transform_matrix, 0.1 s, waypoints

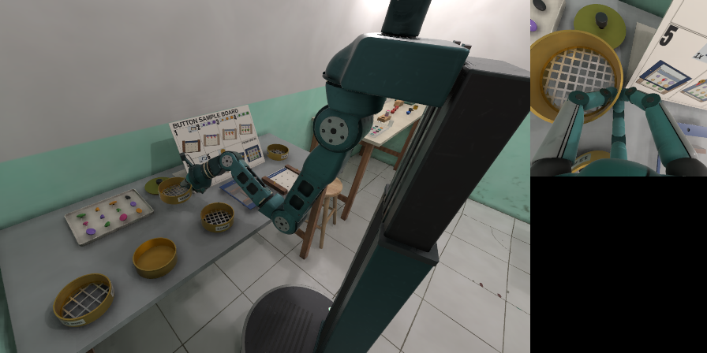R 578 -47 69, 60 -23 -77, -50 -86 -13, 0, tips 0 -11 151, 4 2 151, -7 4 151. Camera 26 540 666, 32 -76 -57, -89 -44 8
matrix: 0.631 -0.496 0.596 0.578 -0.461 -0.858 -0.226 -0.047 0.623 -0.132 -0.771 0.069; gripper: 0.000; thumb: 0.000 -0.011 0.151; index: 0.004 0.002 0.151; middle: -0.007 0.004 0.151

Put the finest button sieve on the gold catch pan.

matrix: 0.630 -0.496 0.598 0.578 -0.466 -0.857 -0.219 -0.047 0.621 -0.141 -0.771 0.071; gripper: 0.036; thumb: 0.000 0.017 0.131; index: -0.028 -0.015 0.119; middle: 0.027 -0.015 0.119
